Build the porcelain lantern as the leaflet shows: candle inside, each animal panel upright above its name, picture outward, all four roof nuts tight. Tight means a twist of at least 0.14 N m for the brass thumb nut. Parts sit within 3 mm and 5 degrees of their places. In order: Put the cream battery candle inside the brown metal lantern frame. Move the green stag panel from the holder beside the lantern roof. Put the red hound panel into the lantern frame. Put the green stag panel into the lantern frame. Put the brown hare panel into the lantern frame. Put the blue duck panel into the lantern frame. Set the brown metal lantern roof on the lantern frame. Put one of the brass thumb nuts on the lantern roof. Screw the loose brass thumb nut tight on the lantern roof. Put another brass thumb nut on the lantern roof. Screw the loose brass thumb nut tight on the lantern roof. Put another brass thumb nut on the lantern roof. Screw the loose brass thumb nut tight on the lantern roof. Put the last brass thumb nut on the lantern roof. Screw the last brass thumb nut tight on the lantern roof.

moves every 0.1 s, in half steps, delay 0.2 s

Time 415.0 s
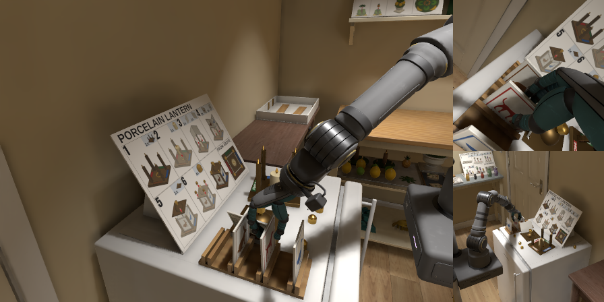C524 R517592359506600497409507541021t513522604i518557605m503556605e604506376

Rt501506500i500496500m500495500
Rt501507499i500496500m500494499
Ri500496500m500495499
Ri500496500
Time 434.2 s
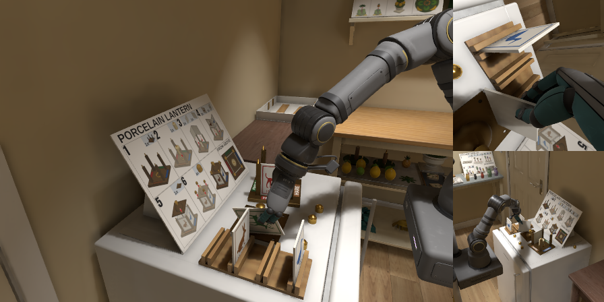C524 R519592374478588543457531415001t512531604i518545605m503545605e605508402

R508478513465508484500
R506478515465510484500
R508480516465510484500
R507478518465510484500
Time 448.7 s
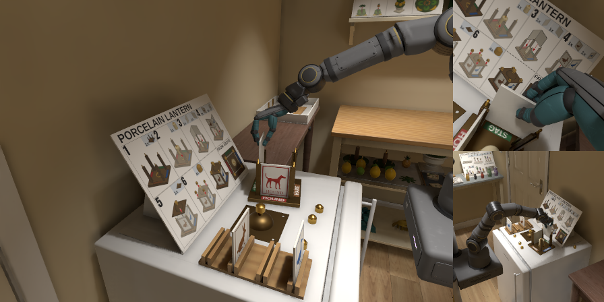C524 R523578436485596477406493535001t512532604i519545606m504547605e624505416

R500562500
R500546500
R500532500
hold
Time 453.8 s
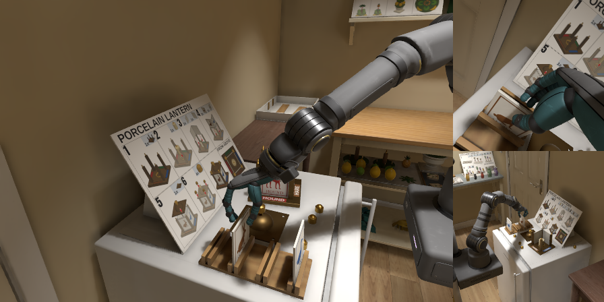C524 R504589365492598481409501542022t512522604i518557606m503557605e601507382

hold
hold
hold
hold
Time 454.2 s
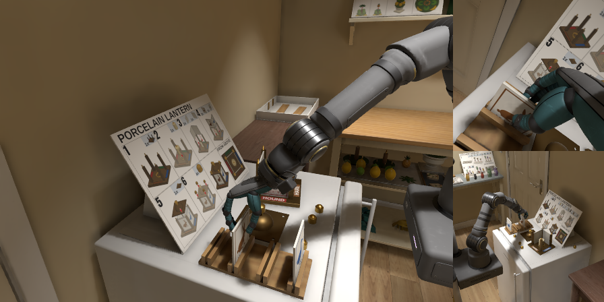C524 R504592365492598481409501542022t512522604i518557606m503557605e600508381

hold
Rt500505501i501496501m500496501
hold
Rt501507500i500496500m500496500
R502500501t501508499i500496500m500495500
Ri500496500m500495500
Ri500495499m500495499
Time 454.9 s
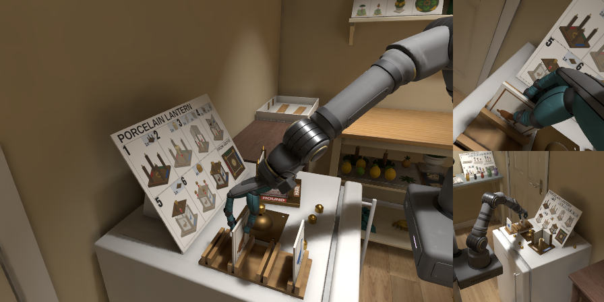C524 R504592365492598481409501542010t513529605i518552606m503552606e600508381

Ri499495499m500496499
hold
Rm500497499
Rt500502500i500498499m500496499
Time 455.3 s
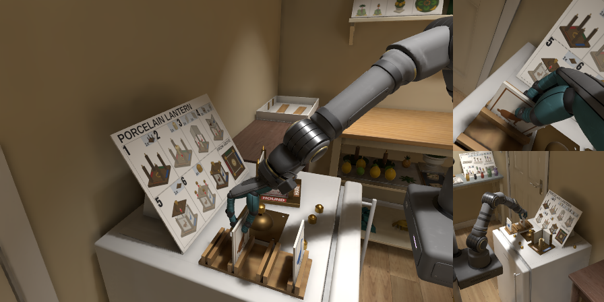C524 R504593365492598481409501542002t513532605i518547606m503547606e600508381

Rt499504500i500497499m500495499
Rt499505499i500496499
Rt499506498m500496498
R500496503t499503499i500497499m501497498
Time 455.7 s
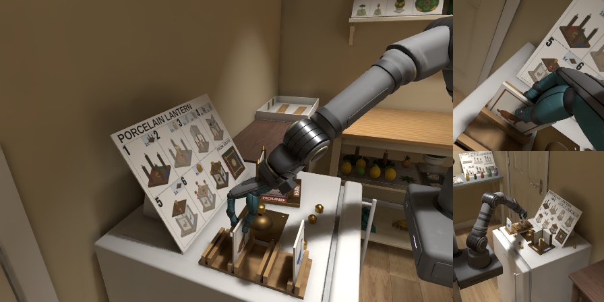C524 R504592365492598481409501542001t513532605i518545605m503545606e600508381

R500480503t498502498i500498499m501499498
R500460503
R500436503
R502422504t500504499i500502500m499501501
R506416512t500506500
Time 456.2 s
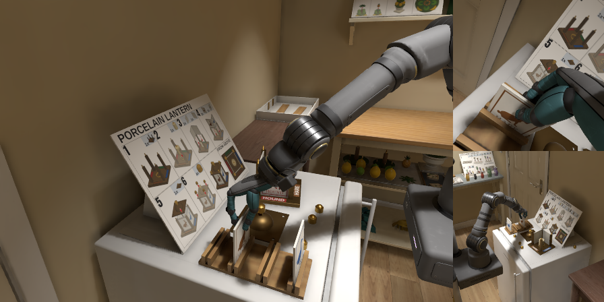C524 R504589365492598481409501542001t511531604i518545605m504545605e602507382

R513416520499498502500t500504500i499503501m499501501
R522420534t501505500i499500501
R530426550499496502500t501505499i499497500m500498500
R541438566497496500500i500494499m500496499
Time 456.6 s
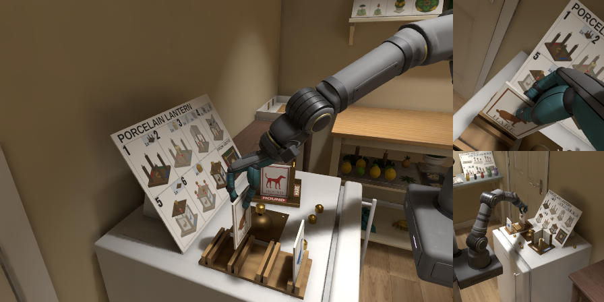C524 R505575367491598480409500542002t511533605i517548606m503547606e608503385

R549450579497494500500
R556464592497494500500t500499499m501498498
R562474601497492500500t499497500m501500499
R567484607496492499500t499497499
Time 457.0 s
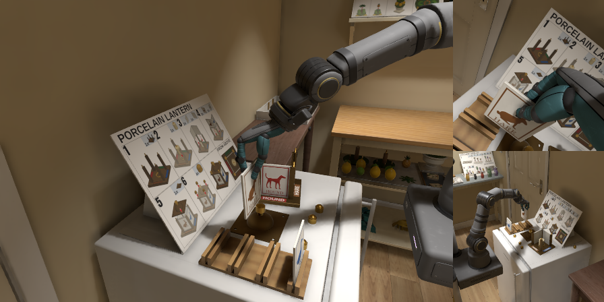C524 R512565378491597479408500539001t512533605i517546606m503546606e618499388

R569488611494492501500m501500499
R569490611496492502500t500501498
R569490611496492502500t501505499m500499500
R569492611497490500500t501504500
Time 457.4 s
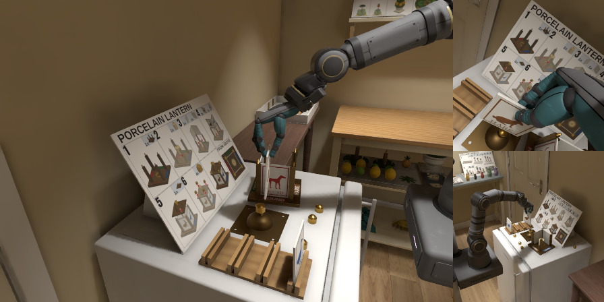C524 R523562395491597476406500535003t511529604i517543605m504546605e628496388

R569492611497490500500
R569492611497490500500
R567490607497492500500
R559492594497494500500
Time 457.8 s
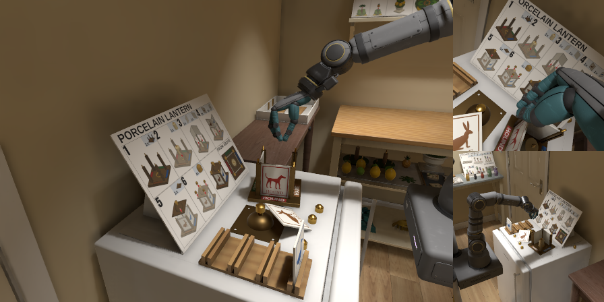C524 R535561414492596474405500531000t512533604i517543605m504545605e632496388

R547494578497494500500
R530498550
hold
hold
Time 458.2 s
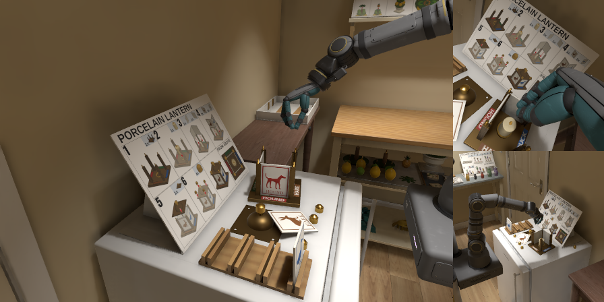C524 R544560429492596472404500527000t512533604i517543605m504545605e632496390

hold
hold
hold
hold
R499500502
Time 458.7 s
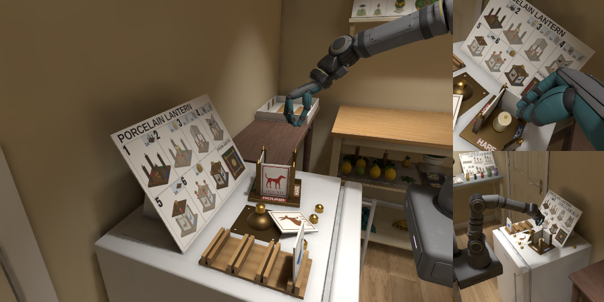C524 R545560431492596472404500526000t512533604i517543605m504545605e632496391

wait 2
R493508490500496493500t501495500i500508500m500506500
R486520475501492486500t501493500i501510500m500507500
R475536454502484477500i500508500
R467548440504478471500i500504500
R463554430506474465500
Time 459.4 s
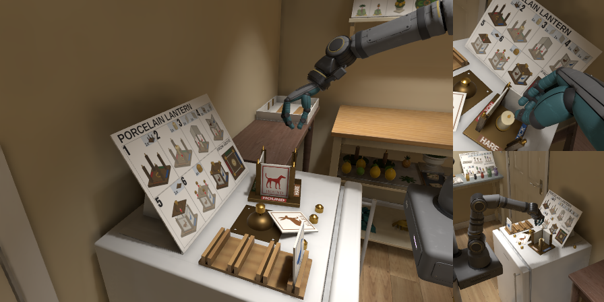C524 R544562427500596472403506522011t512528604i518551605m504551605e630496392

R461558426509472462500
R460558423509472462500
R460558423510470463500
R462558424512470464500
